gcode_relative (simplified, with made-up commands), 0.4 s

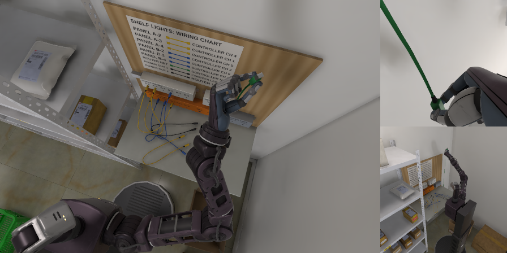R 491 -366 1640, 53 -63 56, 64 74 23, 2, tips 14 28 105, 14 48 106, 6 38 54, -9 36 48, -19 34 44. Base. Camera 250 -314 1977, 31 10 -94, 31 -95 1

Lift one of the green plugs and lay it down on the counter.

G91 G1 X0.0 Y0.0 Z0.0 A0.0 B0.0 C0.0 S0.0
